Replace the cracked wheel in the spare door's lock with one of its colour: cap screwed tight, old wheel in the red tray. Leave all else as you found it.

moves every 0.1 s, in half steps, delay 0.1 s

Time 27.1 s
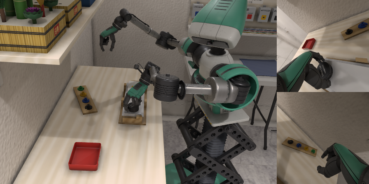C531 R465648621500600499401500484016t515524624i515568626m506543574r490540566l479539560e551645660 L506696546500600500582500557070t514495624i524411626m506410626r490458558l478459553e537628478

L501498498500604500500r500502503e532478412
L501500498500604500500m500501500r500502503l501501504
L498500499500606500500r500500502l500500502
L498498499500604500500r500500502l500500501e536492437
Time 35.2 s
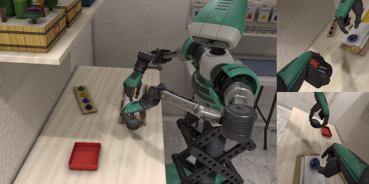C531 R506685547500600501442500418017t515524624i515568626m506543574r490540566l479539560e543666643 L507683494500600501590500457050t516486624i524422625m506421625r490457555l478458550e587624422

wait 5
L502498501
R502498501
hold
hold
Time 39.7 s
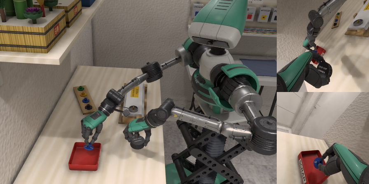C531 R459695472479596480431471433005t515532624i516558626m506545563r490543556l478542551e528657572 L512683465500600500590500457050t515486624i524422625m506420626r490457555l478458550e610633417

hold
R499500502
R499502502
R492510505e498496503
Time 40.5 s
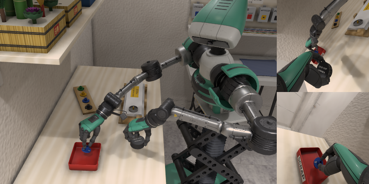C531 R456701475478596480431471434005t515532624i516558626m506545563r490543556l478542551e528656572 L512683465500600500590500457050t515486624i524422625m506420626r490457555l478458550e610632417

R493552508e508508491
R499540502
R502528501t501510498i501490497
R502518501t501502500i501496499
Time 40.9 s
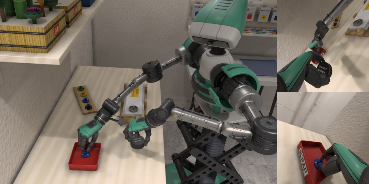C531 R454709476478595480431470434004t515534624i515559627m506545563r490543556l478542551e529656571 L512683465500600500590500457050t515486624i524422625m506420626r490457555l478458550e610632417

R500518500t500497501i500498500
Rt500496500i500498499 Lt503468492i498515498
Rt500494501i500499499
Rt500493501i500499498
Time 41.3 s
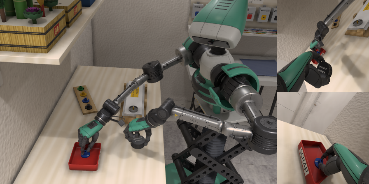C531 R454710476478595480432470434004t515535623i515563627m506545563r490543556l478542551e529657570 L512683465500600500590500457050t515485624i524422625m506420626r490457555l478458550e610632417

Rt500488502i500503499m500500502r500499501l500499501
Rt500482502i500508498r501497503l500500503
Rt500480502i500508498m500499507r500498506l500499504
R499512502t501477502i500505499m500499504l501498506
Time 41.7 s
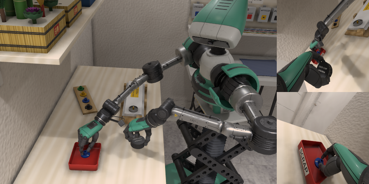C531 R454710476478595480431470434008t515533622i515568625m506545565r490541558l478542553e529657570 L512683465500600500590500457050t515485624i524422625m506420626r490457555l478458550e610633417

Rt501477502i500501500m500499508r500500503
Rt500478503i500498501r500500502l501499502
Rt500479503m500500505r500500502l500500502
Rt499480502r500500502
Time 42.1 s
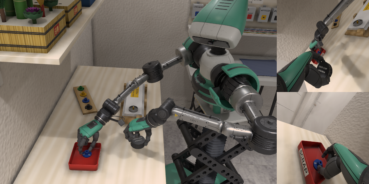C531 R454709476478595479432470434017t516525623i515570625m506543573r490540562l478540557e529656570 L512683465500600500590500457050t515485624i524422625m506420626r490457555l478458550e610632417

Rt499479502r500500502
R498518503t499479502r500500502
R500506504t499478502r500500502l501499501
R499490506t498478502
R495464511e482478526
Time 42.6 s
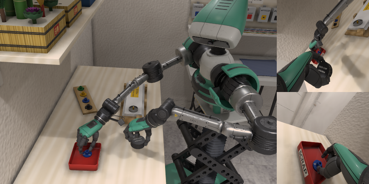C531 R454708476479596480431470434021t516520624i515569625m506544574r490540565l478539559e529656570 L512683465500600500590500457050t515485624i524422625m506420626r490457555l478458550e610633417

R495442520500502500500t499493500e473464540
R489446557502504497500t500513500e469476566
R483470593505506491500t500519499
R476488616508508491500t500518499
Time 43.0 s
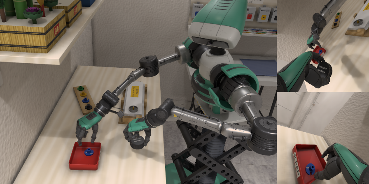C531 R453699481479596481430472435036t515506626i515569625m506544574r490540566l479539560e524651579 L512683465500600500590500457050t515485624i524422625m506420626r490457555l478458550e610633417

R475494623508508491500
R475498623508508491500
R475498623508508491500e495490588
R475498623508508491500e501486583
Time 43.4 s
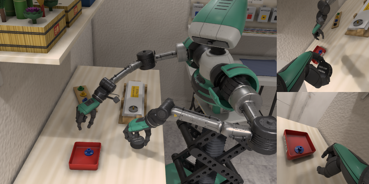C531 R448698510485598488424480438018t515524625i515569625m506544574r490540566l479539560e521651603 L512683465500600500590500457050t515485624i524422625m506420626r490457555l478458550e610633417

R474496624508508491500e507488577
R475494623506508490500e510490572
R475498623506508490500e512490566
R473498622506508490500
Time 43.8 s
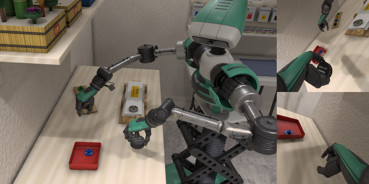C531 R444697532490599493420487442018t515524625i515569625m506544574r490540566l479539560e522649616 L512683465500600500590500457050t515485624i524422625m506420626r490457555l478458550e610632417

R473496622508508491500
R475500623508508491500
R475500618508508491500
R477506608504506493500
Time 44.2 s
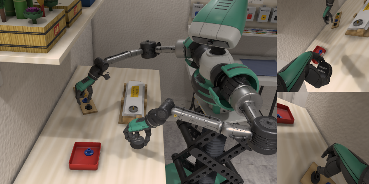C531 R438697562497600498416497447018t515524625i515569625m506544574r490540566l479539560e526647629 L512683465500600500590500457050t515485624i524422625m506420626r490457555l478458550e610632417

R480514591503504495500e511496528
R487518564
R492516540
R497508517
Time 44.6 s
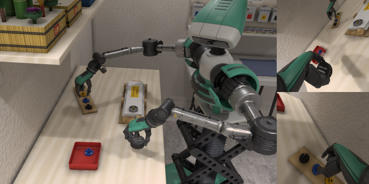C531 R436699578500600500414500449018t515524625i515569625m506544574r490540566l479539560e528647633 L512683465500600500590500457050t515485624i524422625m506420626r490457555l478458550e610633417

hold
R500500500
R500500500
R502500501
R507506504
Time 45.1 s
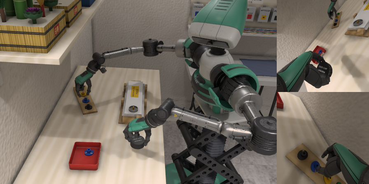C531 R435701580500600500414500449018t515524625i515569625m506544574r490540566l479539560e528648634 L512683465500600500590500457050t515485624i524422625m506420626r490457555l478458550e610633417

R511514509
R511524509
R508530507t500503500i500497500
R505524503t500505500i500495500
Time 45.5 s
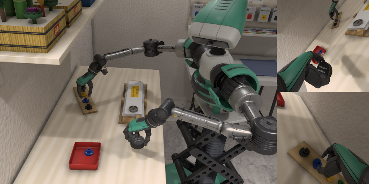C531 R437704581500600500414500449018t515524625i515569625m506544574r490540566l479539560e530649636 L512683465500600500590500457050t515485624i524422625m506420626r490457555l478458550e610633417

R502516501t500505500i500495500
R500508500t500506500i500494500
Rt500505500i500494500
Rt500505500i500494500
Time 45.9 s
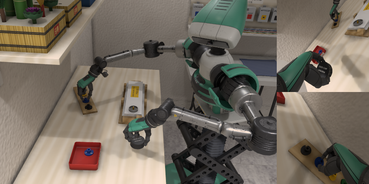C531 R437707582500600500414500449008t515530625i515563626m506544574r490540566l479539560e530650636 L512683465500600500590500457050t515485624i524422625m506420626r490457555l478458550e610633417

Rt500505500i501494500
Rt500503499i500496499
Rt501507497i501493497m500500498r500500499l500501498
Rt501511496i502489496m500500497r500500497l501500497
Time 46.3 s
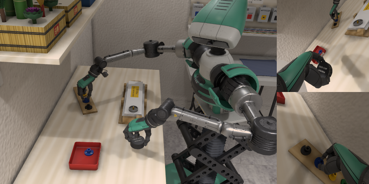C531 R437707582500600500414500449005t515532625i515560626m506544574r490540566l479539560e530650636 L512683465500600500590500457050t515485624i524422625m506420626r490457555l478458550e610633417

R500488500t501512496i502488496
R503474499m500500497r500500497l501500497
R505462499m500500497r500500497
R512458496m500500497l500500497
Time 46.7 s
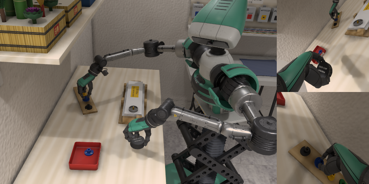C531 R437704581500600500414500448004t515533624i516560625m507544571r490540562l479539556e530650636 L512683465500600500590500457050t515485624i524422625m506420626r490457555l478458550e610633417

R532462486500494500500m500500497r500500497l500500498
R553468474500486500500
R579476462500482500500m500500497r500501497l500501498e524486538
R599478453500480500500e527486540
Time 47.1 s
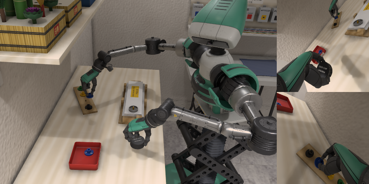C531 R448696576500600500419500442004t515533624i516560625m507544567r490540559l479540554e534646642 L512683465500600500590500457050t515485624i524422625m506420626r490457555l478458550e610633417

R608478449500478500500m500500497l500501498e527488537
R609478447501478498500 L501500503
R609478447499476497500m500501497r500501499l500501499 L497500510
R609478447499476497500 L493498524
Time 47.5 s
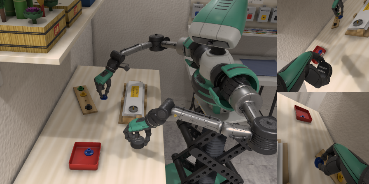C531 R470691565499600501429500430004t515533624i516560625m507544564r490541557l478541552e539644649 L512683466500600500590500457050t515485624i524422625m506420626r490457555l478458550e609632417

R609480447499478497500 L487498544
R607480448499478497500r499501499l500501499 L482498564e451476500
R596484453499478497500 L478498578e439470505
R582490461500482500500 L478498583e433470511
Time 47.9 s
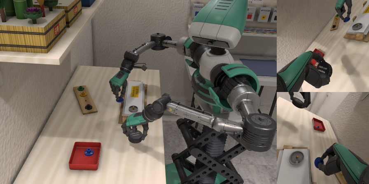C531 R489688555499600500439500421004t515533624i516560625m507545563r490542556l478542551e540644651 L509683475500600500590500457050t515485624i524422625m506420626r490457555l478458550e603630418

R566500468500490500500 L479502581e431474514
R552506476499496497500 L481500573502502501500t501468491
R539512482499498497500 L486498554
R530512485 L491498534
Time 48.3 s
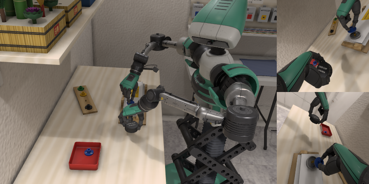C531 R503688549500600500445500417004t515533624i516560625m507545563r490542556l478542551e540645650 L505683492500600500590500456050t515485624i524422625m506420626r490457555l478458550e586623422

R517506492 L495498516
hold
hold
hold
R500502500500498500500
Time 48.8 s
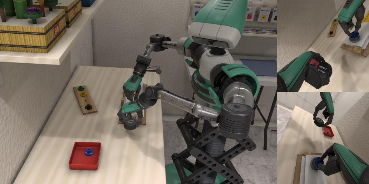C531 R505689547500600500445500417004t515533624i516560625m507545563r490542556l478542551e540645650 L504683494500600500590500456050t515485624i524422625m506420626r490457555l478458550e585623422

R501504498500496500500
R501506498500494500500
R501508498
R500510500 Lt503468492m500518495
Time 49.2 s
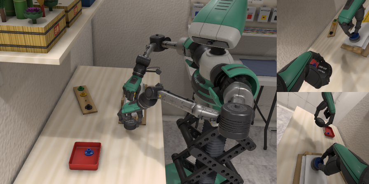C531 R505690547500600500447500415004t515533624i516560625m507545563r490542556l478542551e539646650 L504683494500600500590500456050t515485624i524422625m506420626r490457555l478458550e585623422

R500510500e500496500
R500510500
R500508500
R502510501 L502500501
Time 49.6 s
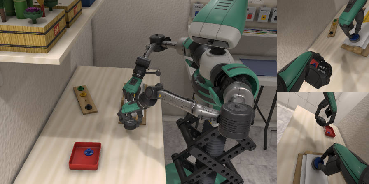C531 R505693547500600500447500415004t515533624i516560625m507545563r490542556l478542551e540645650 L504683494500600500590500456050t515485624i524422625m506420626r490457555l478458550e585623422

R500510500
R500510500
R500510500
R500510500
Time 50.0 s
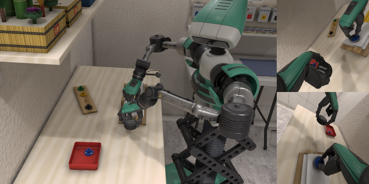C531 R505695547500600500447500415004t515533624i516560625m507545563r490542556l478542551e540646650 L505683494500600500590500456050t515485624i524422625m506420626r490457555l478458550e585623422

R500510500
R500508500
R502498501
hold
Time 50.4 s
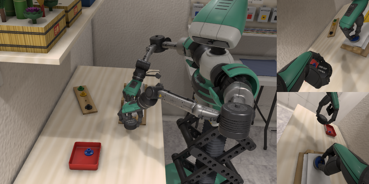C531 R505696547499600500447500415004t515533624i516559625m507545563r490542556l478542551e540647650 L505683494500600500590500456050t515485624i524422625m506420626r490457555l478458550e585623422

hold
R500500500
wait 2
Rt501507499i501493498r500501500
Rt500501500i500499500r500501500
Rt500499500i500501500r500499500
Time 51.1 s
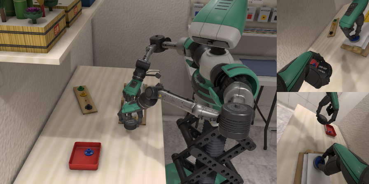C531 R505696547500600500447500415007t515531624i515561626m507545563r490542556l478542551e540647650 L505683494500600500590500456050t515485624i524422625m506420626r490457555l478458550e585623422

Rt500499500i500502500r500499500
Rt500498500i500502500
Rt500498500i500502500
Rt500493500i499508500m500499503r500499502l500499502
Rt500494500m500499504r500499506l500499503
Rm500499508l501498506
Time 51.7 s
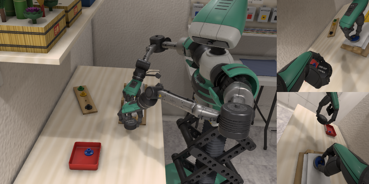C531 R505696547500600500447500415011t515529624i515565626m507545564r490541557l478541552e540647650 L505683494500600500590500456050t515485624i524422625m506420626r490457555l478458550e585623422

Rt501495500i500504500m500500505l501499504
Rt501494500i500504500r500500502
Ri500504500m499500502r500500502l500500502
R502498501t500493501i499504500m499500502r500500502
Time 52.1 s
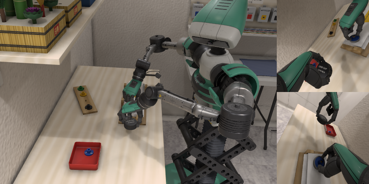C531 R505696547500600500447500415015t515525624i515567625m507544570r490540563l478540556e540647650 L505683494500600500590500456050t515485624i524422625m506420626r490457555l478458550e585623422

Ri499504501r500500502 Lt504468492
R500492500t500500501m500500502r500500502l500500502
R500480500t500503500i500499500m500500502r500500502
R498464503m500500502
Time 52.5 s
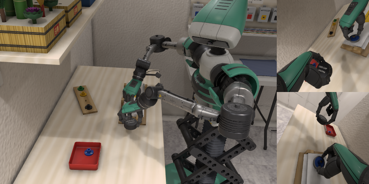C531 R505695547500600500447500415021t515522625i515572626m506544572r490540565l478540558e540647650 L505683494500600500590500456050t516485624i524422625m506420626r490457555l478458550e585623422

R494444513m500500502l501499501
R489440533496500502500
R478454571492500505500i500499500
R466474601490500505500 L501500505500496500500
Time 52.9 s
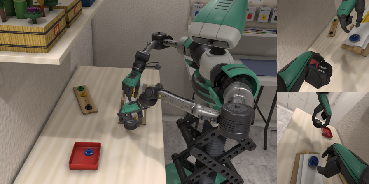C531 R503684552498600498447498415018t515524624i515570625m506543574r490540566l479539560e542643652 L505683494500600501590500456050t517485624i524422625m506420626r490457555l478458550e585623422

R460484616490498505500 L501498514500488500500
R459486618490498505500 L501500526500476500500
R459486618490500505500 L502502543500458500500
R459486618490500505500 L502502555500444500500t501468492
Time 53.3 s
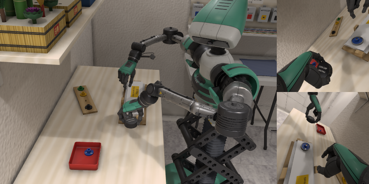C531 R496680576494599491448489415017t515524624i515570625m506543574r490540566l479539560e560638666 L505683498500600501595500468050t517485624i524422625m506420626r490457555l478458550e582622423

R459486618489498507500 L501502564500434500500e408474554
R458486619489498507500 L500502566500430500500e402470569
R458486619489498507500 L500502566502430501500e401474585
R461488614489498507500 L502502567502430501500e404480601
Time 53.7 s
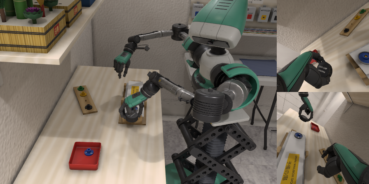C531 R487677601490598482450480416017t515524624i515570625m506543574r490540566l479539560e574634671 L505684511500600500599500515050t516485624i524422625m506420626r490457555l478458550e565617434

R465488603490498505500 L503502577501430498500
R471488586492498505500 L503502584501430498500
R481494559495498504500 L504504582500430500500
R489496533 L503506572500430500500
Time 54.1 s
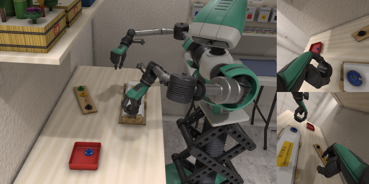C531 R481675621486596475452471417017t515524624i515570625m506543574r490540566l479539560e577633672 L506685526500600500579500561050t516485624i524422625m506420626r490457555l478458550e546615457

R496498514499500502500 L504506563500434500500e465508607
L503508556501444498500e479496600
L502512550502466501500e488498577
R501500498 L501516545502486501500e491514553
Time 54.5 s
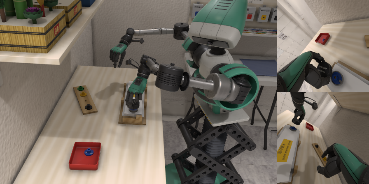C531 R480674623485595474453470417017t515524624i515570625m506543574r490540566l479539560e577632672 L506686539500600500545500589050t516485624i524422625m506420626r490457555l478458550e538617481

L501518536e492528533
L501512526e493532519
L500506512500500500500
hold
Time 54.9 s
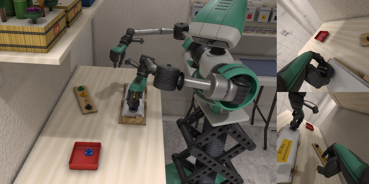C531 R480675623485595474453470417017t515524624i515570625m506543574r490540566l479539560e577632672 L506689546500600500543500590050t516485624i524422625m506420626r490457555l478458550e537622489

hold
hold
Lt500468492
hold
R501500498
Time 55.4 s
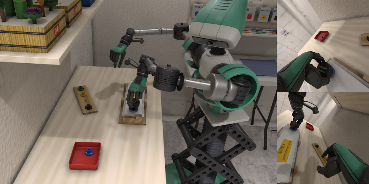C531 R480674623485595474453470417017t515524624i515570625m506543574r490540566l479539560e577633672 L506689546500600500543500590050t515485624i524422625m506420626r490457555l478458550e537623489

L499498497
hold
hold
L502500501
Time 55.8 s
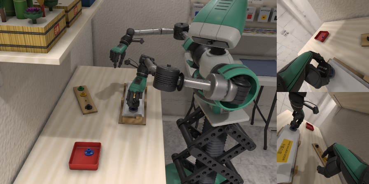C531 R480675623485595474453470417017t515524624i515570625m506543574r490540566l479539560e577633672 L506689546500600500543500590050t514485624i524422625m506420626r490457555l478458550e537623489

hold
L499504502
L499506502e498516499
L499510502t503468492e498524496
L500510500e498524496
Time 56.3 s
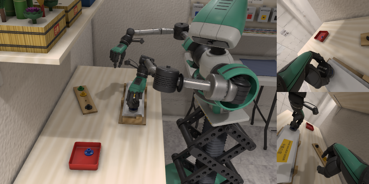C531 R480674623485595474453470417017t515524624i515570625m506543574r490540566l479539560e577632672 L506690547500600500543500590050t514485624i524422625m506420626r490457555l478458550e536624489

L500510500e497524501
L500510500e498520499
L501510498e499514497
L501510498
